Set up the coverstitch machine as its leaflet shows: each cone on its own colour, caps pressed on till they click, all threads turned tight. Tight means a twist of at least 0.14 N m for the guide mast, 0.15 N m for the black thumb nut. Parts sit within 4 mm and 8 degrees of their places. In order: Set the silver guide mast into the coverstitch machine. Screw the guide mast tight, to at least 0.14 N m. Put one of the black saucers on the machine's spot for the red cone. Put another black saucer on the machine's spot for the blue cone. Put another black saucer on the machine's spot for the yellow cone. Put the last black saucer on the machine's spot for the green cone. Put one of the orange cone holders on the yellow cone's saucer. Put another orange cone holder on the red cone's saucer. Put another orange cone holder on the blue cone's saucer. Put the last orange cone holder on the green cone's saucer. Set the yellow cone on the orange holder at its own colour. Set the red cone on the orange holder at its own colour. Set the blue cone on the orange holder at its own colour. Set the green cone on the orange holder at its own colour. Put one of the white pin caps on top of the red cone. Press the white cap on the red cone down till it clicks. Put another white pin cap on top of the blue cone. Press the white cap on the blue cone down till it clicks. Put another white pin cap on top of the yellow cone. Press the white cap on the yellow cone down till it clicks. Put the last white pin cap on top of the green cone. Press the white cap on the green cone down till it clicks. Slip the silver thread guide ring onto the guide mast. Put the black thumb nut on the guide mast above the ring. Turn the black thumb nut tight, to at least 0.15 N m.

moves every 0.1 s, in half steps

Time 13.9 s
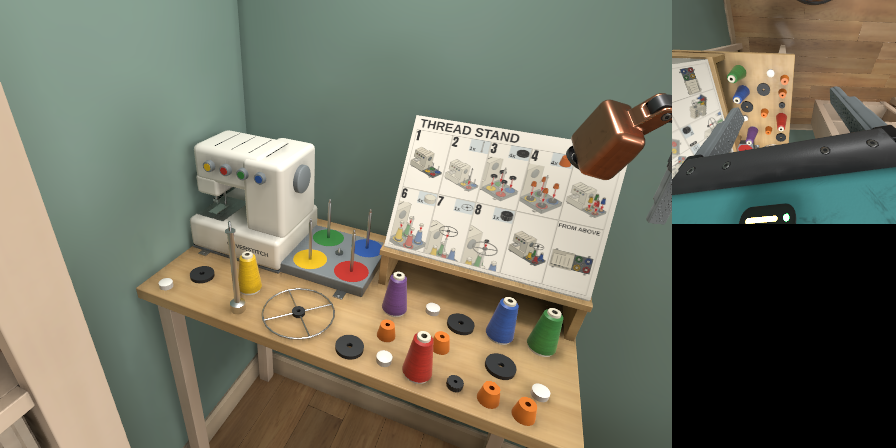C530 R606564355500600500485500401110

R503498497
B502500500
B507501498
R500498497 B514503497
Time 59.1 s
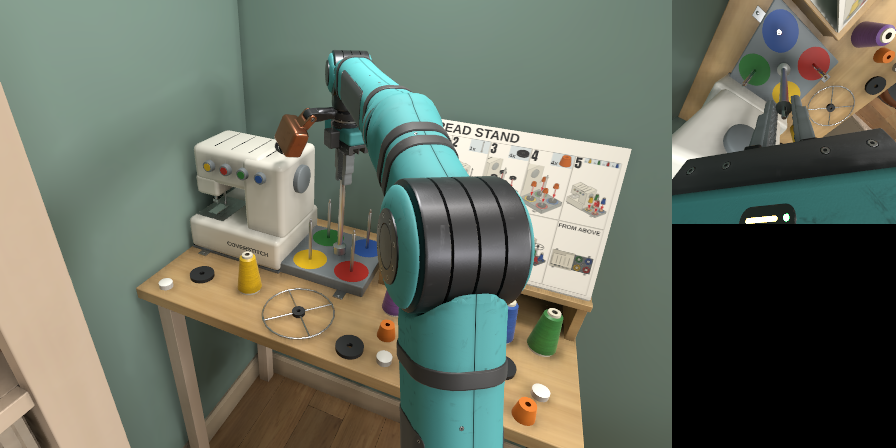C530 R509599467500600500540500408019

R500498497500632500500
R500498497500632500500
R500498497500632500500
R500498497500632500500
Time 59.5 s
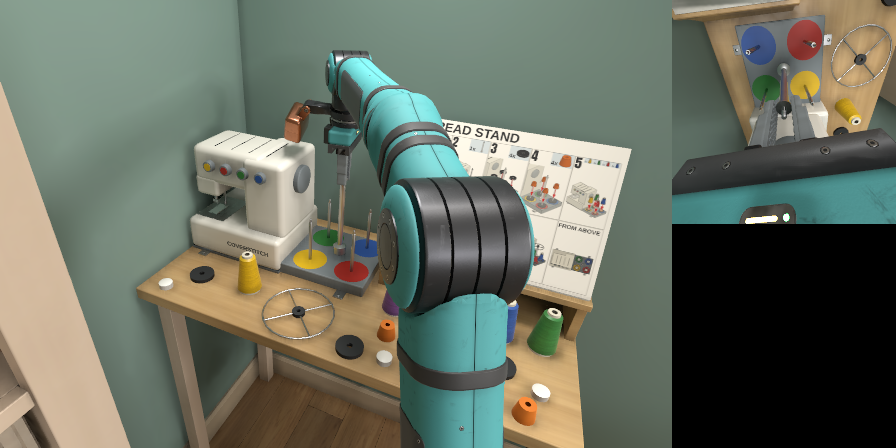C530 R509599467500600500463500407019

R500498497500628500500
R502498499500610500500
R502498499502590499500
R502498499502574499500
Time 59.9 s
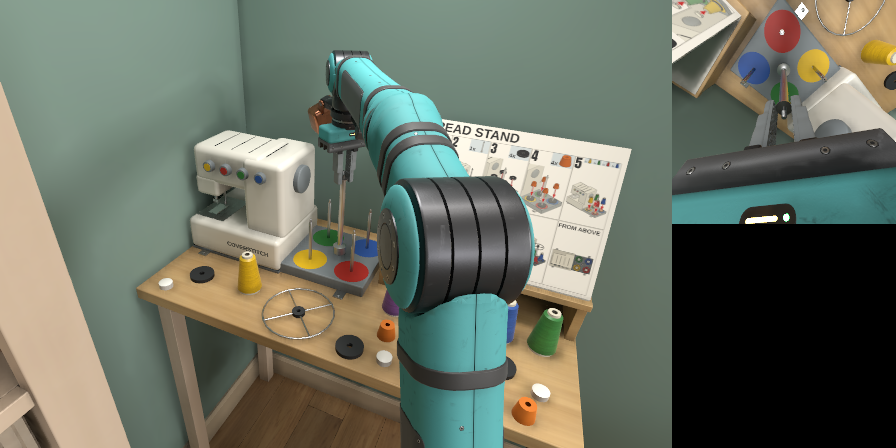C530 R509599467500600500413499451019

R500498497502568499500
R500498497500568500500
R500498497500568500500
R502496499500568500500
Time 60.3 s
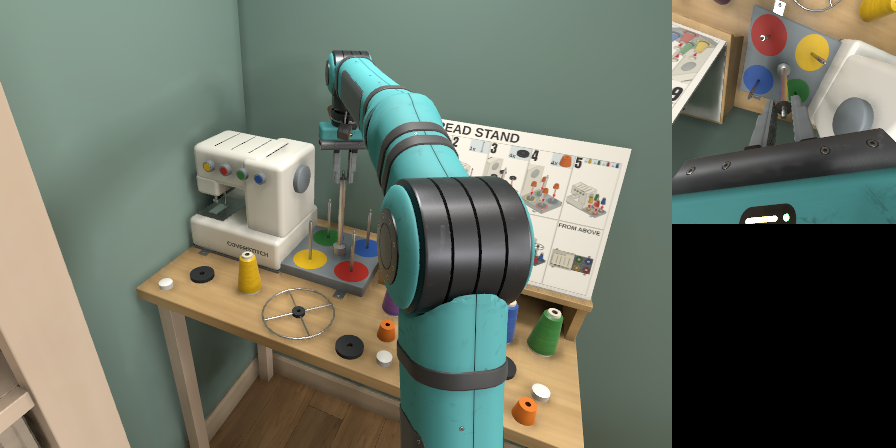C530 R508599467500600500401500490019

R500496497500568500500
R502496496500568500500
R502496496500568500500
R502496496500568500500
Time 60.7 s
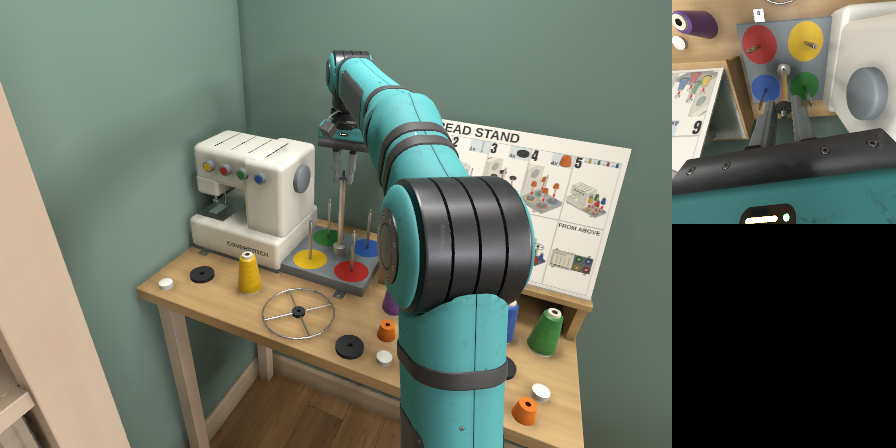C530 R509599467500600500404500529019

R502496499500568500500
R502496499502566499500
R502496499502564499500
R500496497500546500500
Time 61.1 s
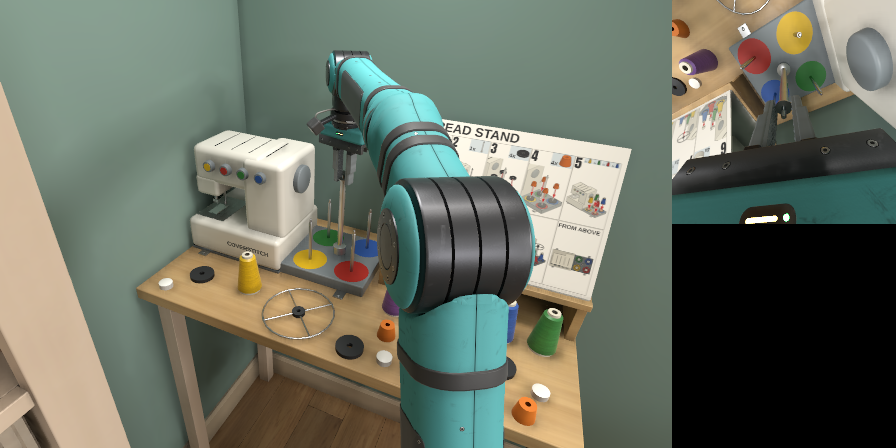C530 R509599467500600500423500564019

hold
hold
hold
hold
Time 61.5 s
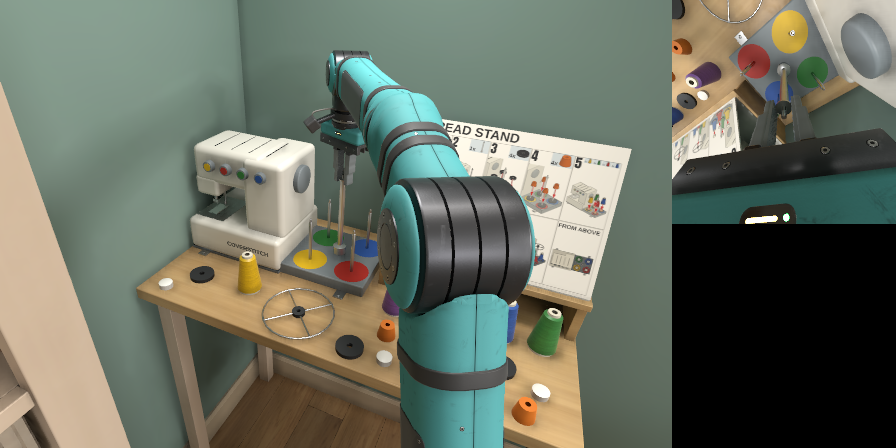C530 R509599467500600500430500571019

R500498497500502500510
hold
hold
R503496497
R503482497
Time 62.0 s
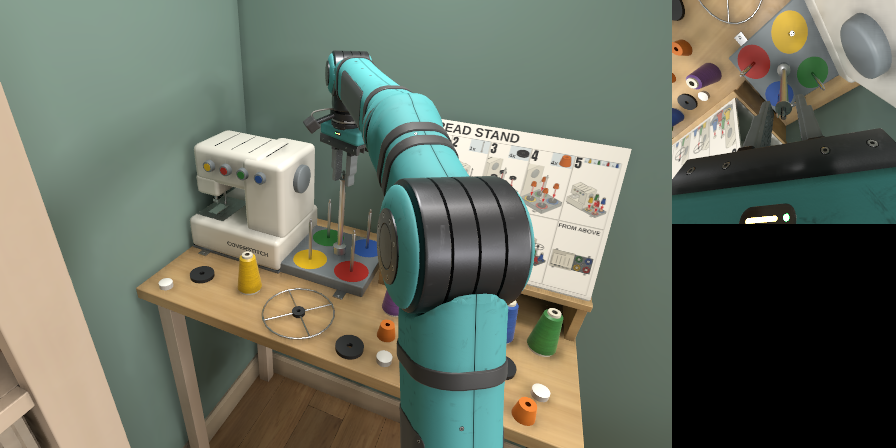C530 R508599467500600500430500572029

R503456497
R512428487503500497500
R532408472508504491500
R556422452514508485540
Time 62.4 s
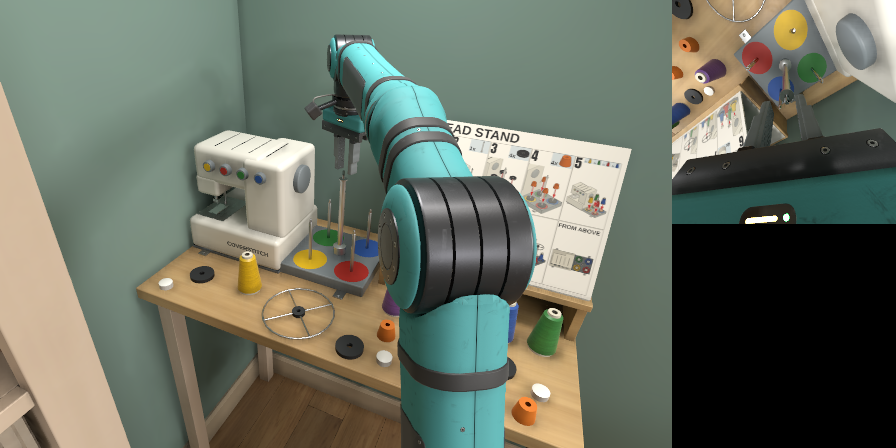C530 R510590466501600501430500572029

R578466435520512480500
R589516426522514476500
R590554424522514473500
R587574427520516472500
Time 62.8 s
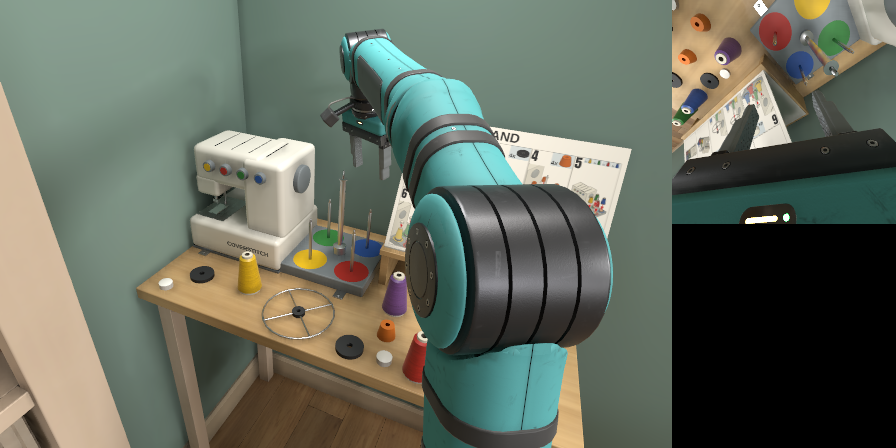C530 R524589454515598512436500577069

R584584429520516472500
R587584430519518473500
R586584428517520474500
R586584428514520477500
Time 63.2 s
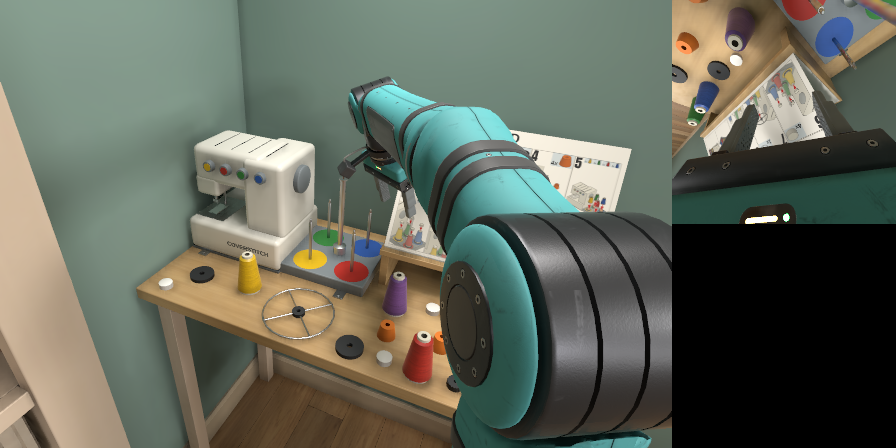C530 R539604443532593521445500583069

R586584428513520478500
R584584429510518484500
R584584429507518486500
R586584428505516490500
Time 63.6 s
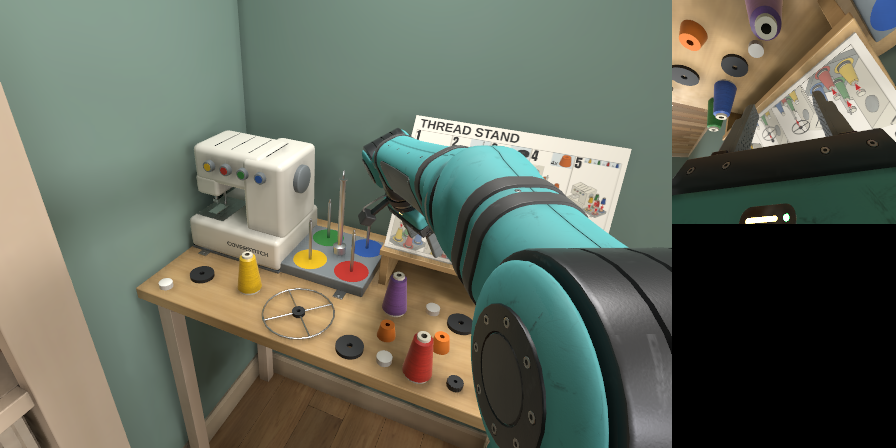C530 R554619431544587522455500589069

R586584428503516492500
R581588432502514493500
R571598441500512497500
R557600453500508497500
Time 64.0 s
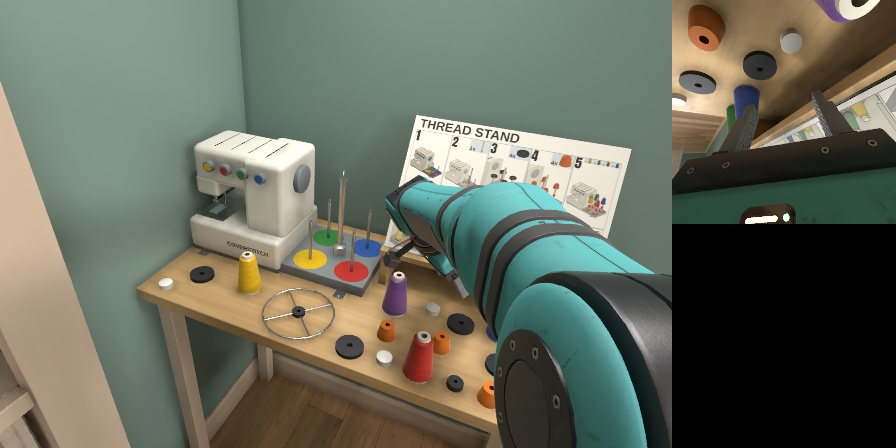C530 R568634420549585520463500593069

R542590463500506500500
R527566474
R514536485
hold
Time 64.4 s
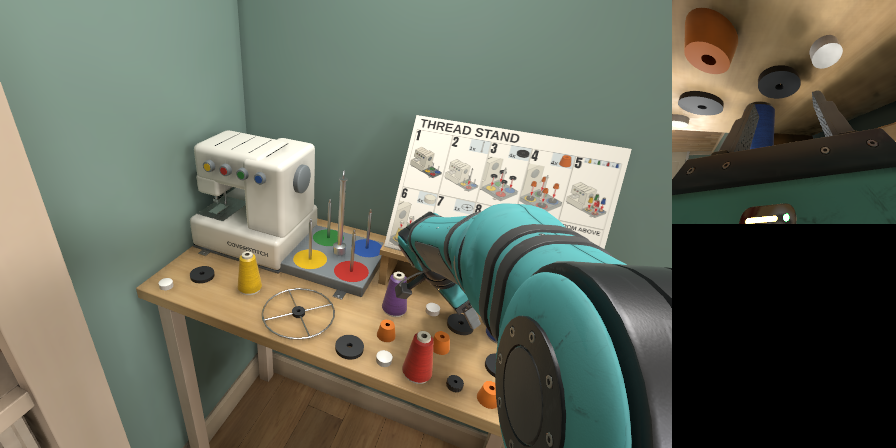C530 R573648415549585519465500594069

hold
hold
R503512497
R503526497
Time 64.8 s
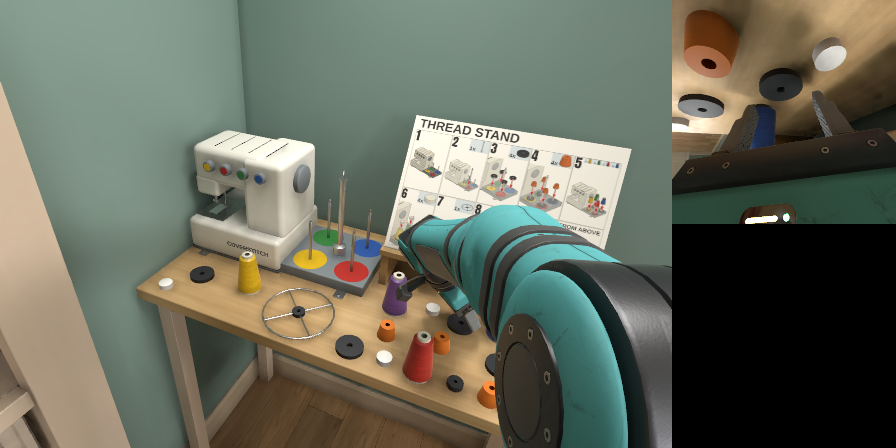C530 R574649415549585519465500594069

R503534497
R502530499
R502518499
hold
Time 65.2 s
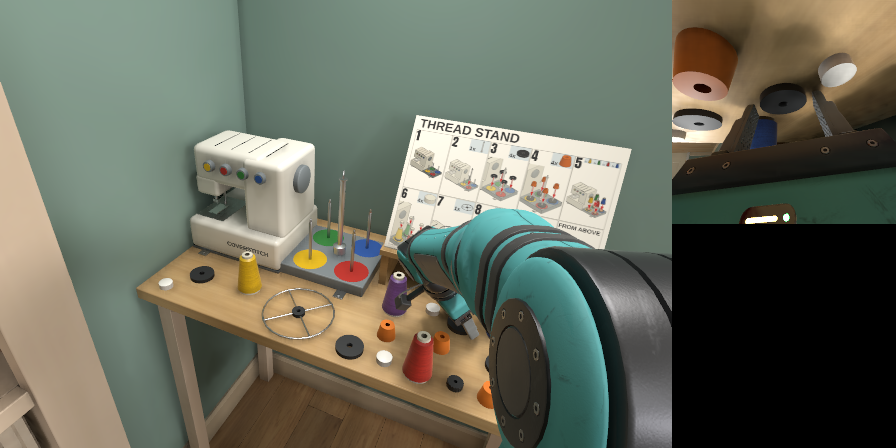C530 R574654415549585519465500594069

hold
R500498497
R500498497500500500480
hold
hold
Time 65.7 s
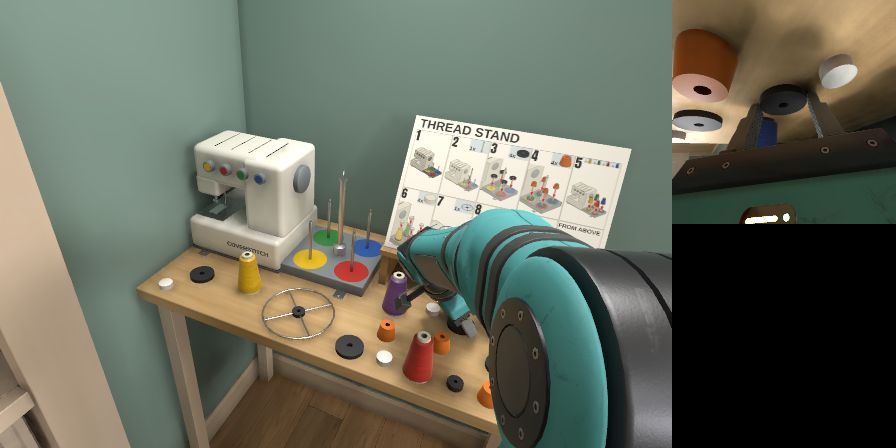C530 R574654415549585518465500594055

hold
hold
R502498499500500500493
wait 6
R499478498
R494454500
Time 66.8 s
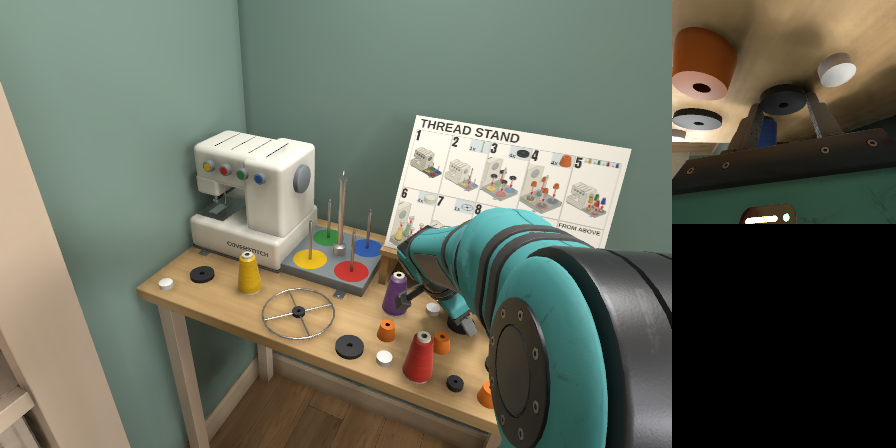C530 R574653415549585518465500594055

R473424505
R450408512
R424400519
R409402523500502500500
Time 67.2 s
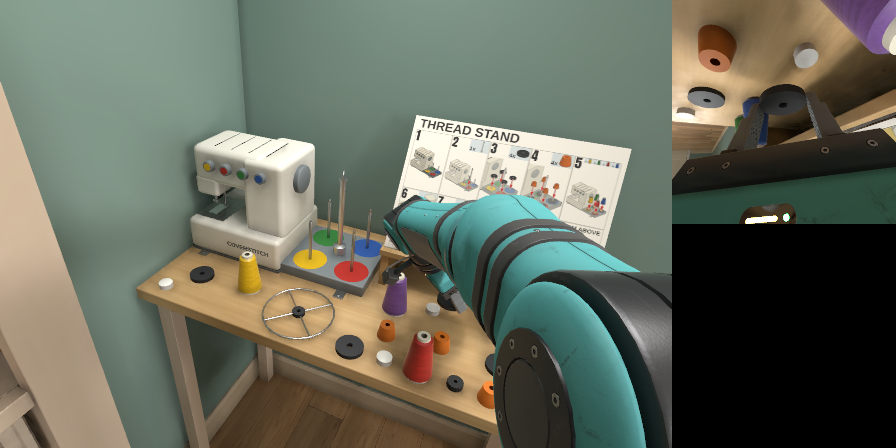C530 R564638418550585518465500594055

R402406527
R397412531
R395418538500502500500
R395422546
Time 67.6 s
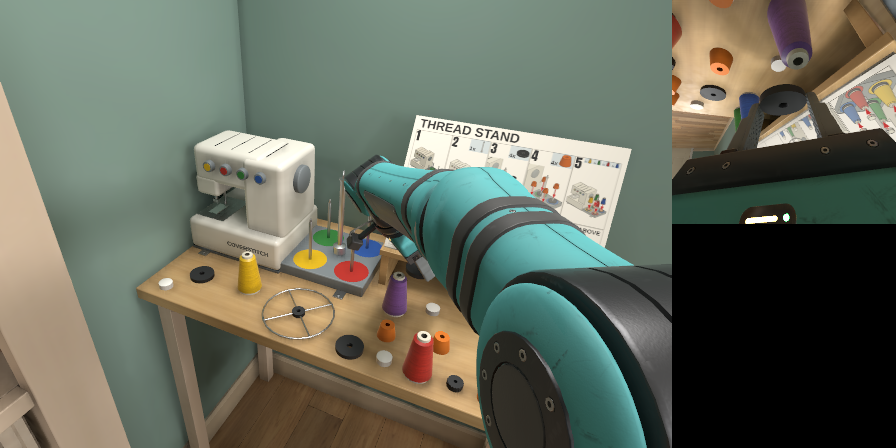C530 R547623424550585518466500594055

R398424557500502500500
R406424566
R411424574501502502500
R416432581501502502500
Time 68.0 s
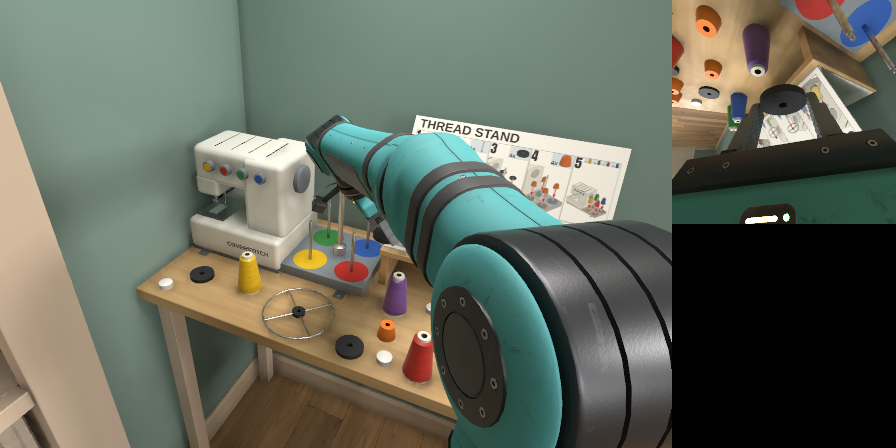C530 R530610435550585517467500595055

R417464585
R422504584500502500500
R440542562
R465560539
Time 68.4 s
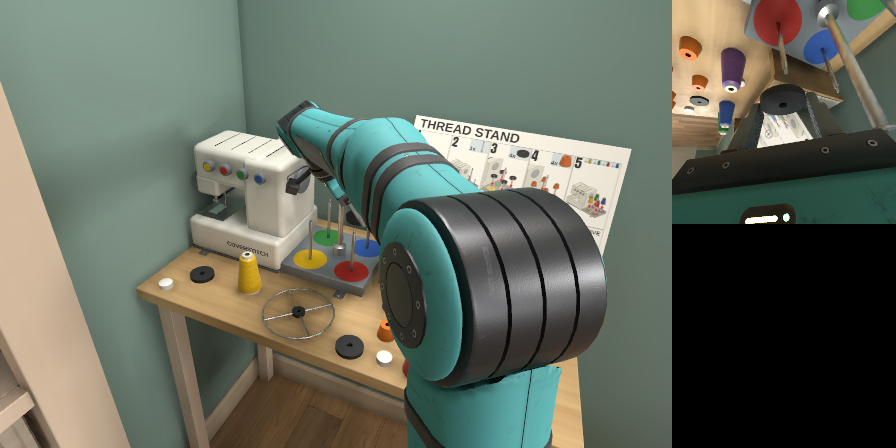C530 R517612449551585516468501595055

R486546515
R497524503
hold
hold
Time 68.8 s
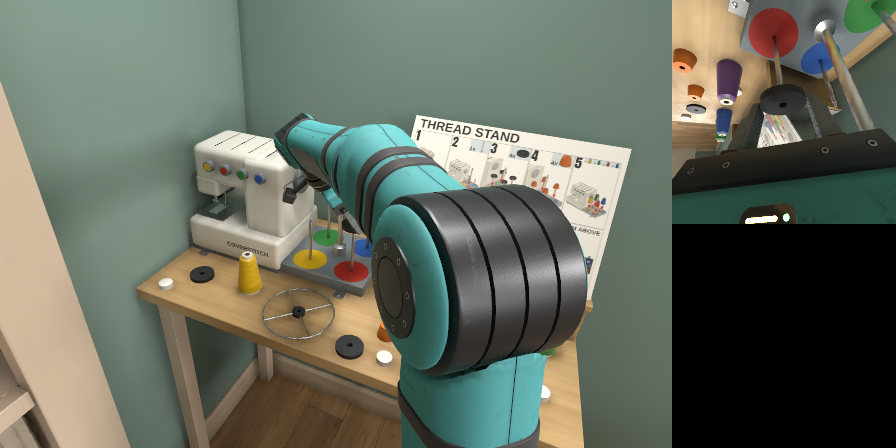C530 R516616450550585517468500595055

hold
R502500499
R503504497
R503512497
R502518496
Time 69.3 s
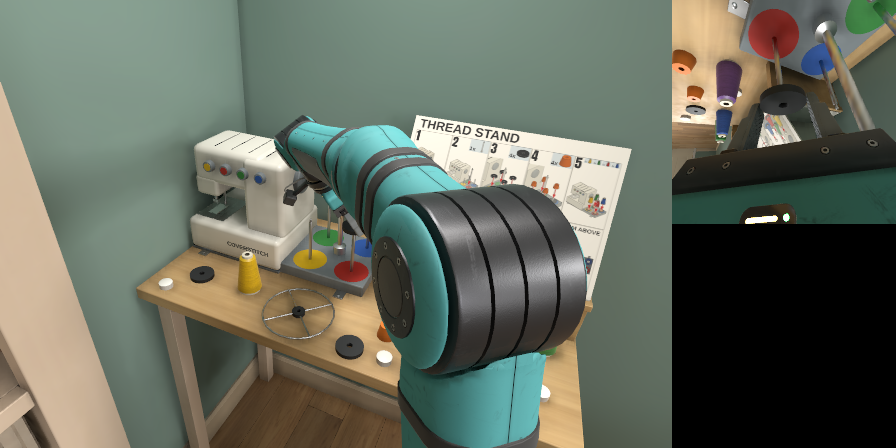C530 R517618450550585517468500595055

R500524497
R500528497
R500540497
R502554499
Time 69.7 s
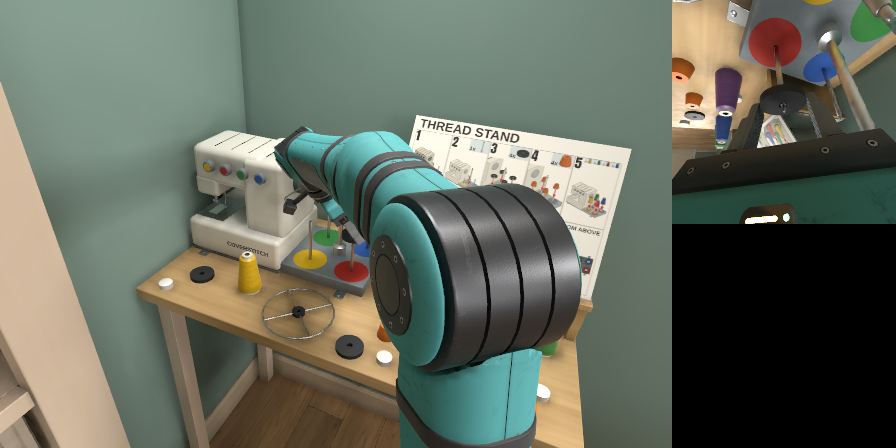C530 R517624450550585517468500595055

R502578499
R502594499
R500592497
R500576497
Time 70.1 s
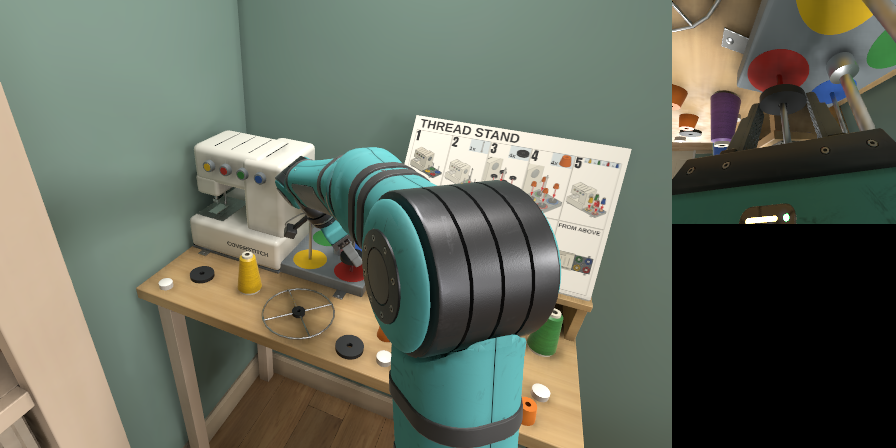C530 R517639450551585517468500595055

R500548497
hold
hold
hold
hold
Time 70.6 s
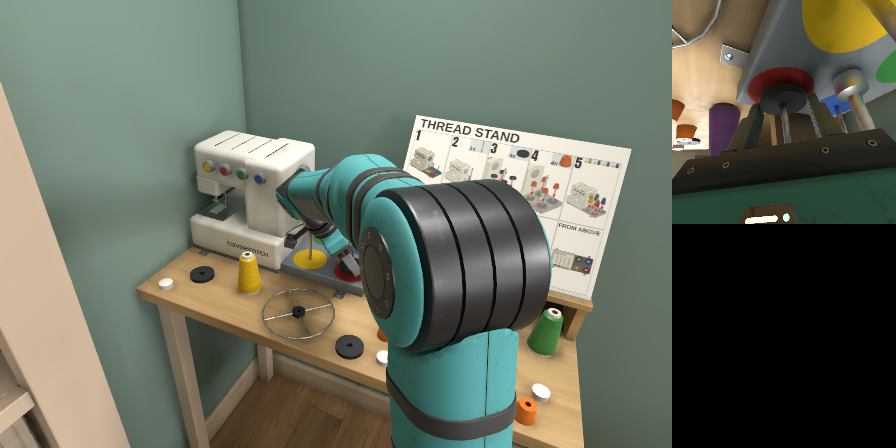C530 R517644450550585517468500595055

hold
hold
hold
R500494497
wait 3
R502498499
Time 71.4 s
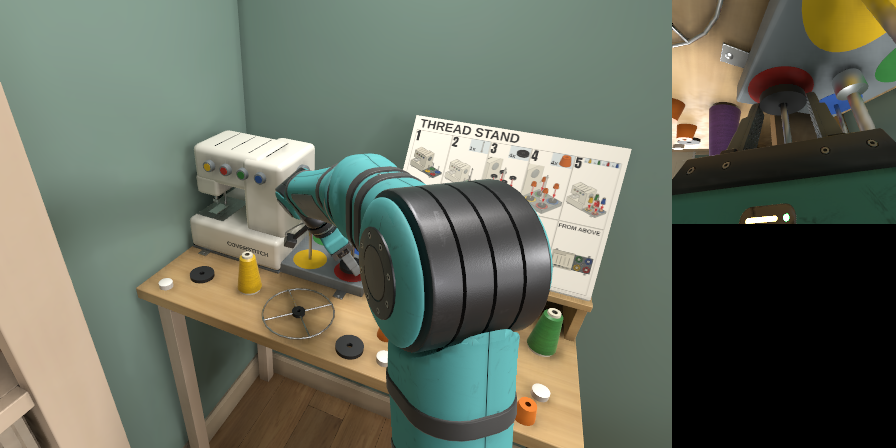C530 R517644450550585517468500595055

R502498499500500500510
hold
hold
hold
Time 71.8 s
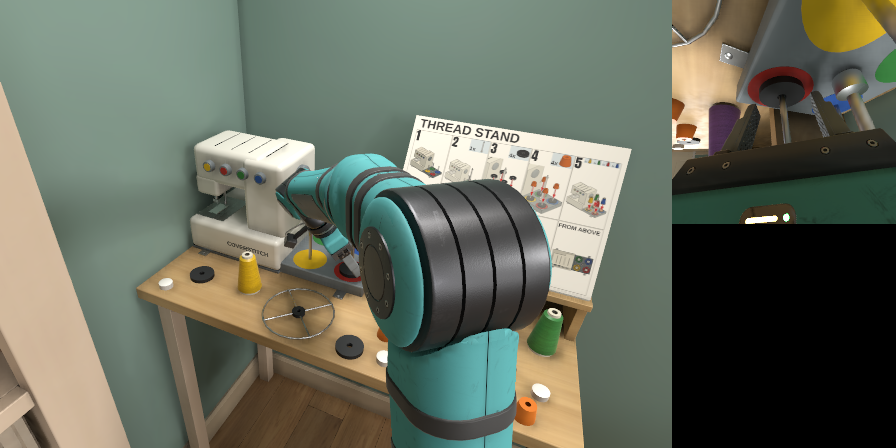C530 R517644450550585517468500595065

R500492497
R500468497
R500438497
R503402497
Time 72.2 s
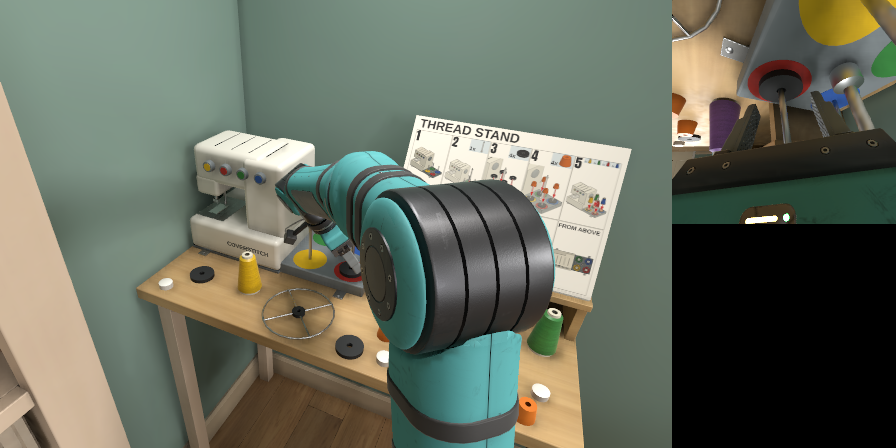C530 R516640450550585517468500595065

R508382493501502502500
R529382472500510503500
R553402449498518507504
R579448426498528510500
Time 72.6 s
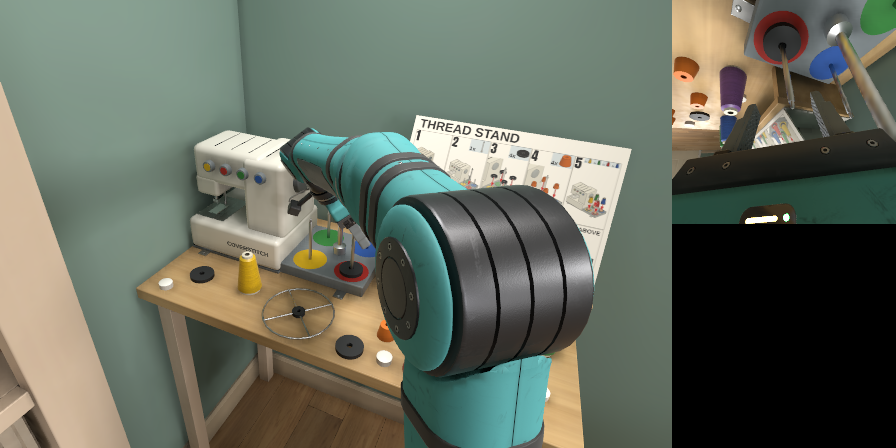C530 R520621446550586514473500596066

R593492414498534513500
R599526409497538515500
R599538406497540518500
R599540406499540520500
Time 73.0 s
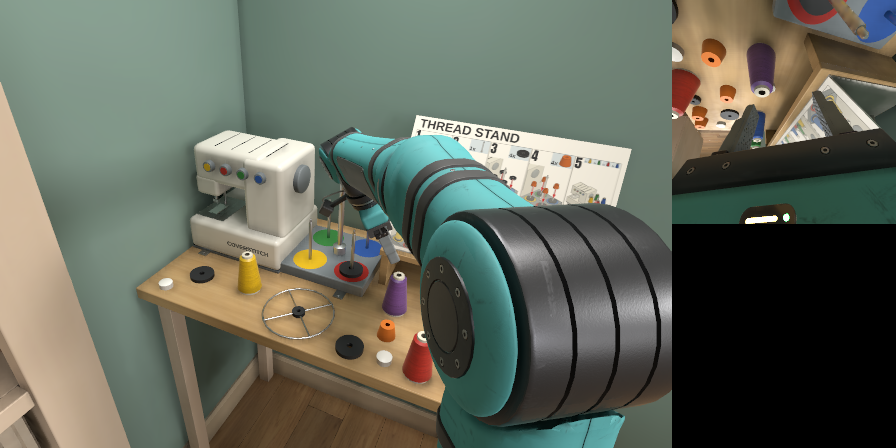C530 R537623432544590503493500600069

R599542406499540520500
R597540408501538520500
R597540408503536521500
R596540409504530520500
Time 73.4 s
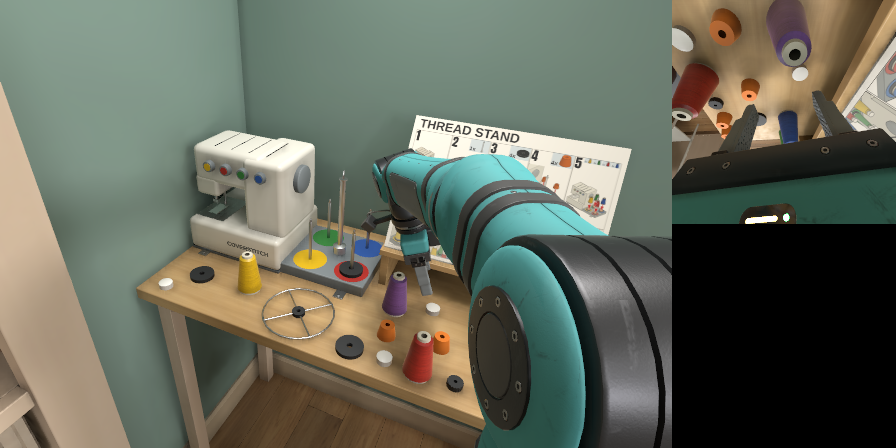C530 R553630416532595495516500599069

R596540409503526519500
R597542411504520517500
R596540409503516516500
R596542409505510515500
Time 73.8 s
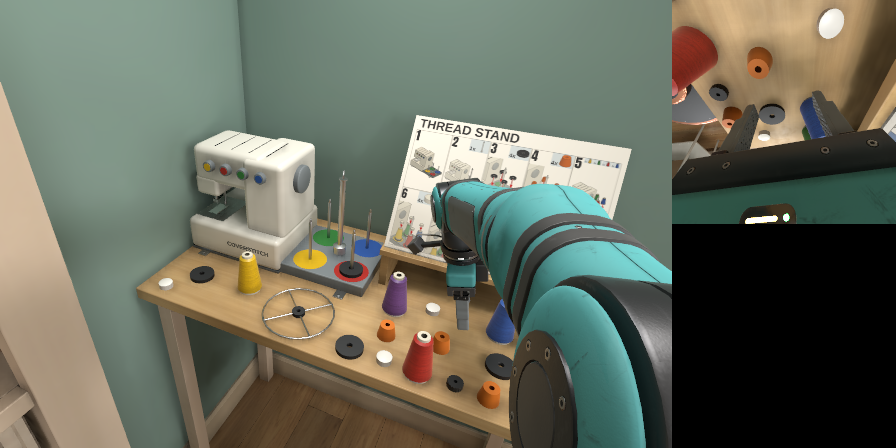C530 R570638401520598494530500596069

R591544413505508512500
R574552430502504509500
R555554450501504504500
R530540474
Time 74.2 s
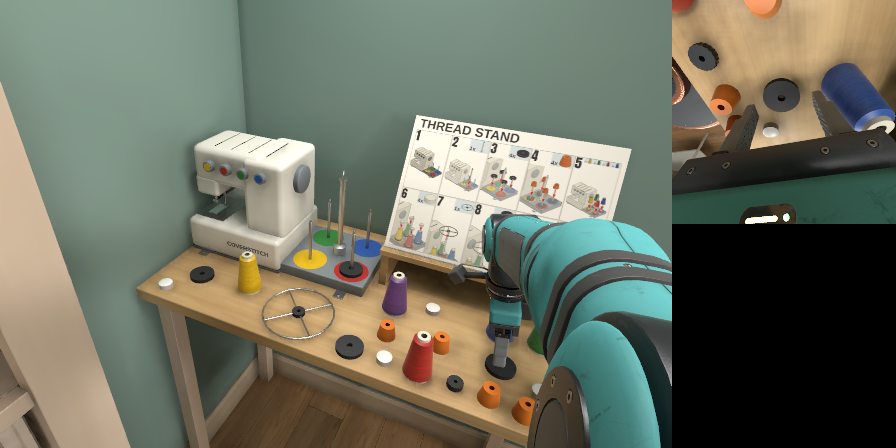C530 R583647389513599495533500594069

R512520487
R503504495
hold
hold
hold
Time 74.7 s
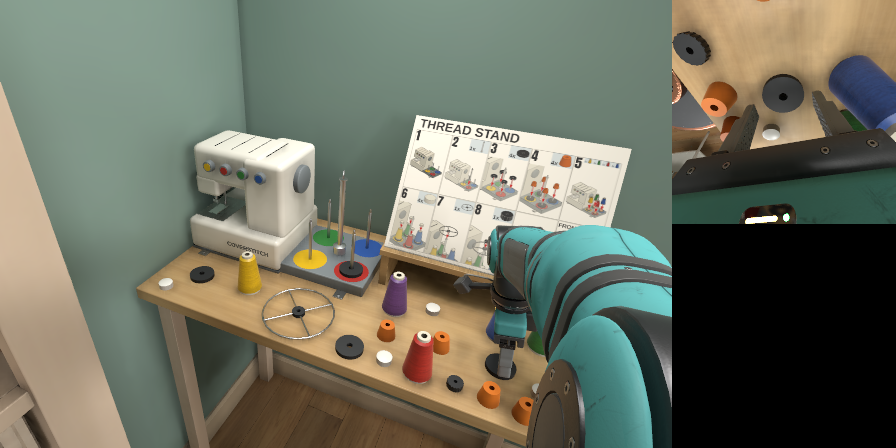C530 R585649387513599495534500594069

hold
R502510499
R503524497
R503530497
R500528497
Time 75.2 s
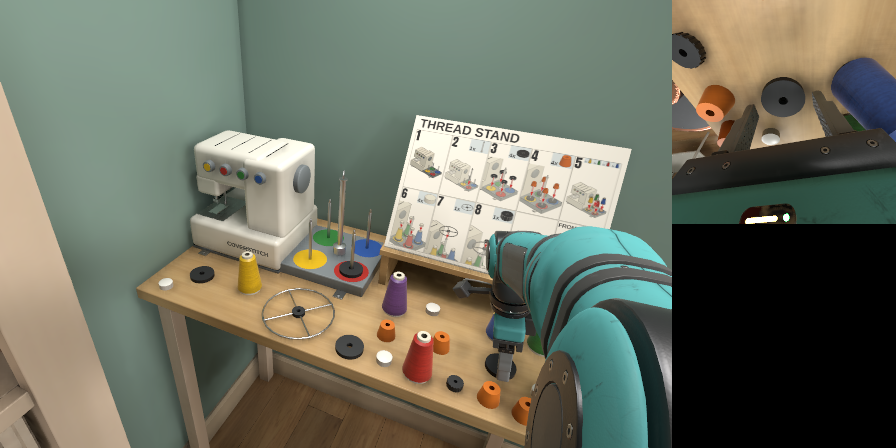C530 R585653387513599495534500594069

R500516497
hold
hold
hold
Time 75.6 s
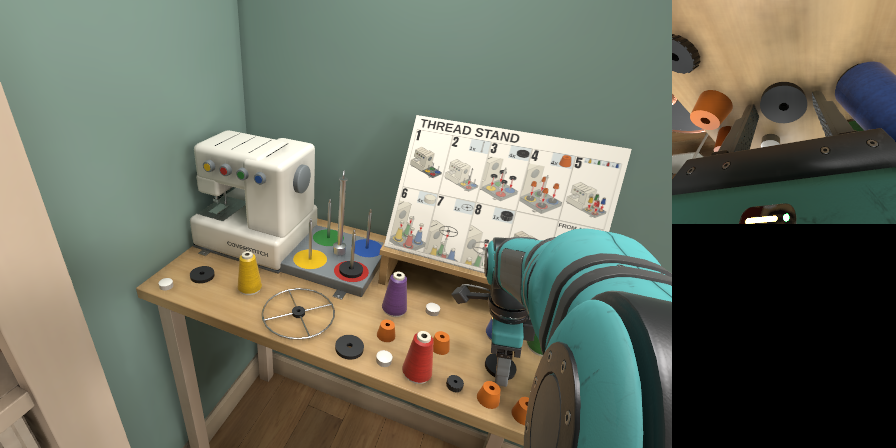C530 R585655387513599495534500594069

R502498499501500502480
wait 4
R500498497500500500494
hold
hold
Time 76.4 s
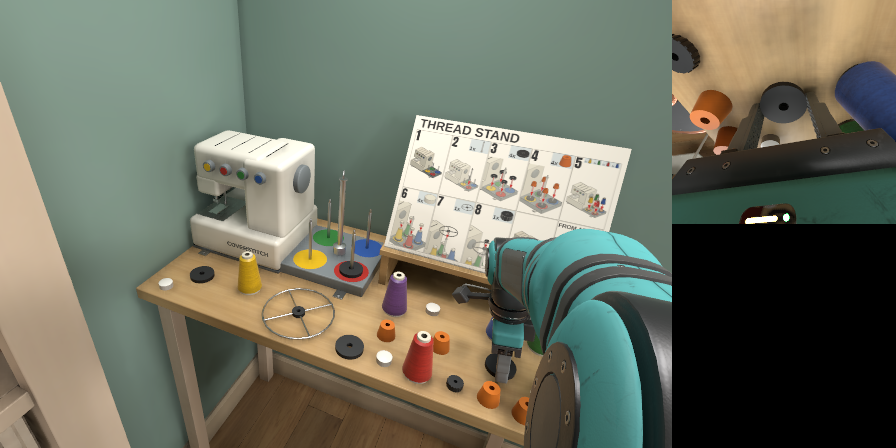C530 R585655387513599495534500594054

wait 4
R499478498
R494456500
R472430508500504500500
R445418519500508500500
